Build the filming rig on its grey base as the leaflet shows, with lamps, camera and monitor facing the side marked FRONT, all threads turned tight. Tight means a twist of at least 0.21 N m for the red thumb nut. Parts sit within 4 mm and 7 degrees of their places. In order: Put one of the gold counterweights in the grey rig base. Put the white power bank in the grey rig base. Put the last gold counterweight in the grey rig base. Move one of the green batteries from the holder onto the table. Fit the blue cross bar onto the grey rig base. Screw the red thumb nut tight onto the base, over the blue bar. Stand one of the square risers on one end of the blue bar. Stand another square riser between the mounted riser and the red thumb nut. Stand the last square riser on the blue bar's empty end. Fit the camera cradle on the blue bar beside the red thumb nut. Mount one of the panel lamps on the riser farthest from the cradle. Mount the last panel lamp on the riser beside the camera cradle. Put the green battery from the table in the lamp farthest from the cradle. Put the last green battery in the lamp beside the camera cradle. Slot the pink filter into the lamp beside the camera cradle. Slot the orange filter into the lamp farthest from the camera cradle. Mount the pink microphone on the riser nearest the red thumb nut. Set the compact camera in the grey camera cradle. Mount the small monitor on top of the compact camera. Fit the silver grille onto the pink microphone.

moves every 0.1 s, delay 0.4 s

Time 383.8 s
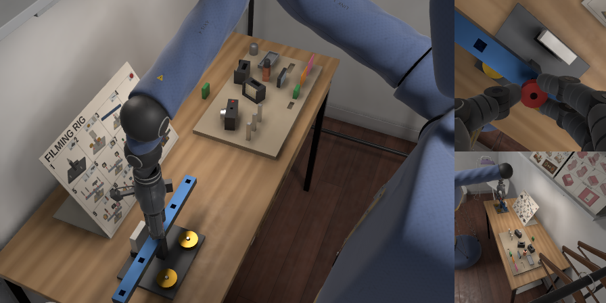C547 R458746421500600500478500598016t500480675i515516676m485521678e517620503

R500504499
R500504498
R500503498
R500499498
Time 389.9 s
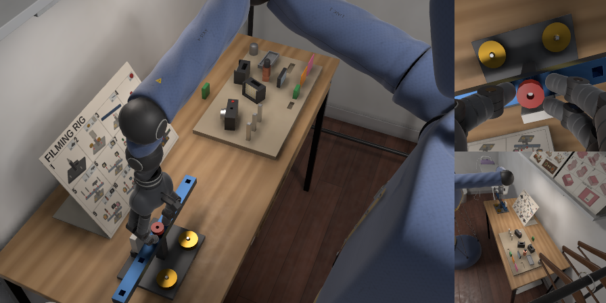C547 R458749422500600500449500414032t500472677i515526678m485527678e517630506

R499499498500452500500
R500499498500452500500e500487495
R500499499500452500500
R499498498500452500500e500485493
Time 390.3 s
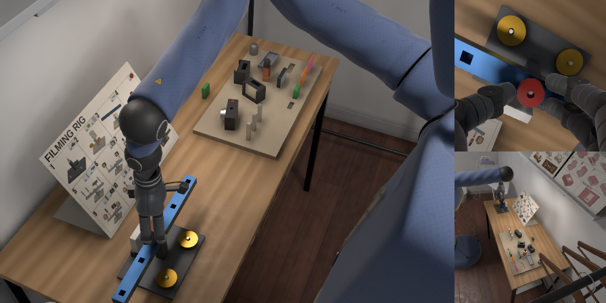C547 R458749422500600500529500404032t500472677i515526678m485527678e517623503

R500499498500452500500
R500499498500452500500e500485493
R500500498499452500500
R500499497499453500500e500485491
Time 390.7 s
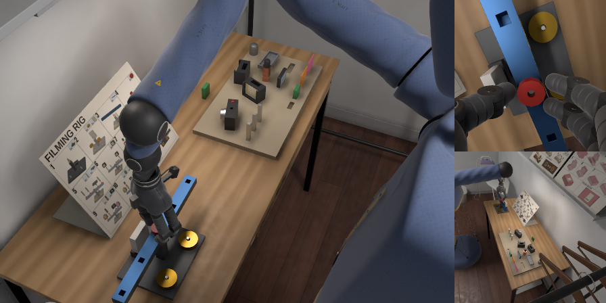C547 R457749422500600500586500449032t500472677i515526678m485527678e516617500

R501499498500452500500
R501498498500452500500
R501499498500452500500e500485490
R501499498500452500500
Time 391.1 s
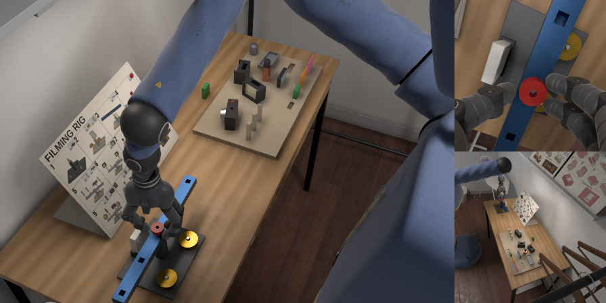C547 R458749421500600500599500511032t500472677i515526678m485527678e516609496

R501499498500452500500e500484489
R501499499499452500500
R501499498499452500500e501484489
R501499499500452500500
